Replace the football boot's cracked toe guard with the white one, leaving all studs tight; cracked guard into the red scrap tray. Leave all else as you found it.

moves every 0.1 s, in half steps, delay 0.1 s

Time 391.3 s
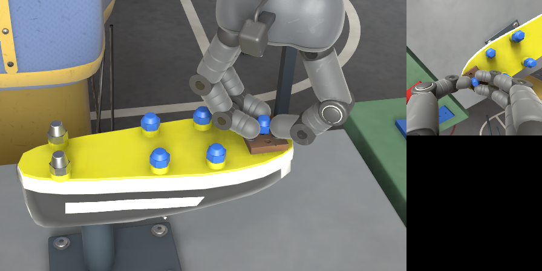C538 R520597381500600500410500543006t500483658i515511660m485512661e416463397

Rt500495500i500505500m500505500
Rt500496500i500509500m500510500
Rt500499500i500507500m500507500
hold
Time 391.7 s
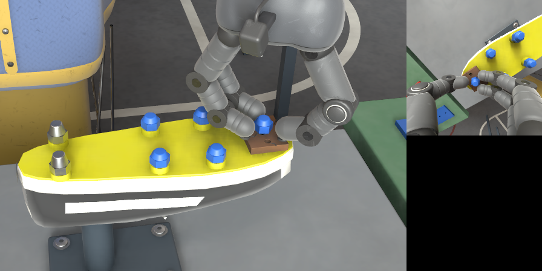C538 R520597381500600500410500543019t500477659i515518660m485519661e416463397

Rm500500499
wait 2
R500498503499502502500
R500500503499504502500t500505500i500495500m500496500
R502500504498504499500m500495500
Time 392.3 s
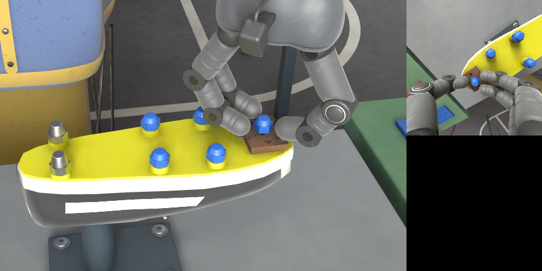C538 R520597381500600500410500544020t500478659i515521660m485521660e417463397

Rt500505500i500495499
Rt500503500i500494499m500495500
Rt500503500i500495500m500495500
Rt500503500i500495500m500495500
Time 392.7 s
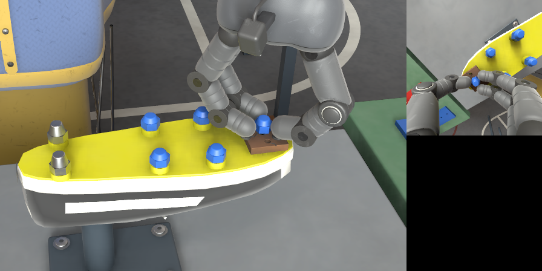C538 R521597381500600500411500545010t500483659i515515660m485516660e417464397

Rt500498500i500501500m500495500
Ri500501500m500495500
Rt500500499i500499500m500500499
R500498500500498500500t500503499i500497499m500499499
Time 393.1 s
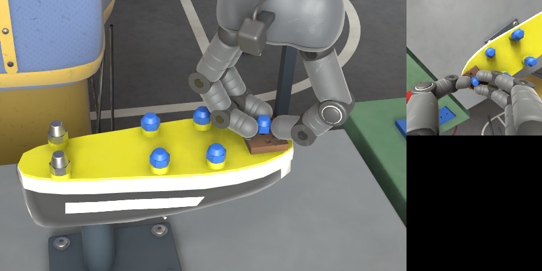C538 R521597381500600500411500545007t500482659i515513660m485510661e417464397

R500498500500496500500t500504499
hold
Rt500500499i500500499m500501499
Rt500496500i500505500m500506500
Rt500494500i500508500m500509500
